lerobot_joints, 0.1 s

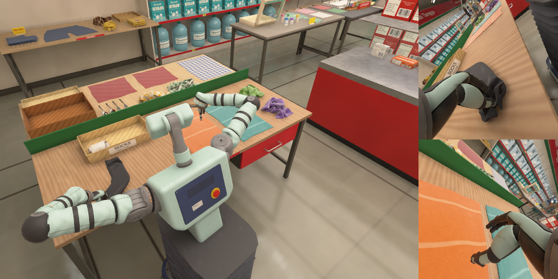R joints 115 103 -95 116 -141 94 -121, 535 -434 903, 0 0 -100, 70 -72 0, 59, tips 13 3 104, 18 75 106, 3 75 106. L joints 37 111 -46 128 135 -28 -48, 409 305 764, 2 -3 -100, -48 88 -4, 1, tips 12 -34 105, 18 -51 105, 4 -47 105. Torso joints 111. Base. Camera -509 396 1814, 58 -50 -64, -65 -76 0
{"right_j1.pos": 114.9, "right_j2.pos": 103.0, "right_j3.pos": -95.1, "right_j4.pos": 115.9, "right_j5.pos": -140.7, "right_j6.pos": 93.6, "right_j7.pos": -121.0, "right_grip.pos": 74, "right_thumb_x.pos": 12.5, "right_thumb_y.pos": 3.4, "right_thumb_z.pos": 104.4, "right_index_x.pos": 17.7, "right_index_y.pos": 75.5, "right_index_z.pos": 105.6, "right_middle_x.pos": 3.2, "right_middle_y.pos": 75.3, "right_middle_z.pos": 105.6, "left_j1.pos": 37.1, "left_j2.pos": 111.4, "left_j3.pos": -46.1, "left_j4.pos": 128.5, "left_j5.pos": 135.3, "left_j6.pos": -28.1, "left_j7.pos": -47.5, "left_grip.pos": 2, "left_thumb_x.pos": 12.1, "left_thumb_y.pos": -34.5, "left_thumb_z.pos": 105.4, "left_index_x.pos": 17.5, "left_index_y.pos": -50.5, "left_index_z.pos": 105.1, "left_middle_x.pos": 3.6, "left_middle_y.pos": -46.6, "left_middle_z.pos": 104.7, "t1.pos": 111.2, "forward.pos": 0.0, "left.pos": 0.0, "turn_left.pos": 0.0}

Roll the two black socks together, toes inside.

{"right_j1.pos": 114.9, "right_j2.pos": 103.0, "right_j3.pos": -95.1, "right_j4.pos": 115.8, "right_j5.pos": -140.7, "right_j6.pos": 93.7, "right_j7.pos": -121.1, "right_grip.pos": 74, "right_thumb_x.pos": 12.6, "right_thumb_y.pos": 3.1, "right_thumb_z.pos": 104.4, "right_index_x.pos": 17.7, "right_index_y.pos": 75.7, "right_index_z.pos": 105.6, "right_middle_x.pos": 3.3, "right_middle_y.pos": 75.5, "right_middle_z.pos": 105.6, "left_j1.pos": 37.0, "left_j2.pos": 111.1, "left_j3.pos": -46.1, "left_j4.pos": 128.3, "left_j5.pos": 134.8, "left_j6.pos": -28.1, "left_j7.pos": -47.2, "left_grip.pos": 0, "left_thumb_x.pos": 15.1, "left_thumb_y.pos": -55.5, "left_thumb_z.pos": 96.4, "left_index_x.pos": 16.6, "left_index_y.pos": -38.5, "left_index_z.pos": 101.1, "left_middle_x.pos": 3.6, "left_middle_y.pos": -40.6, "left_middle_z.pos": 102.8, "t1.pos": 110.9, "forward.pos": 0.1, "left.pos": -0.3, "turn_left.pos": 0.0}
